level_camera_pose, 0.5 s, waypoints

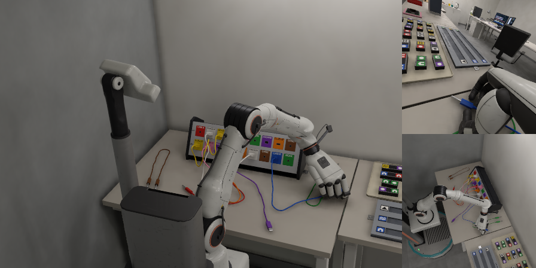R 443 1181 1543, 24 97 10, 39 0 -92, 12, tips 24 43 154, 25 91 156, 9 61 105, -14 57 94, -31 55 85. Base. Camera 1178, -3 50 87, 100 7 0
R611795636524597510539500408012t500500500i500500500m500500500r500500500l500500500 B500500500

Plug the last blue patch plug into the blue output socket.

R611796636523597510539500408006t500504501i501496500m499500500
